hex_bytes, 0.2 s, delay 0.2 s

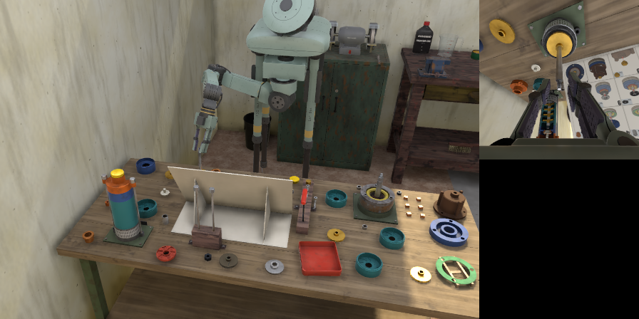R -179 932 1582, -24 88 -40, 86 0 -51, 32. Base. Camera 1142, 0 53 85, 100 0 0

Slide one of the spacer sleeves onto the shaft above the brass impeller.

82F90E75382483882ABCA800800800
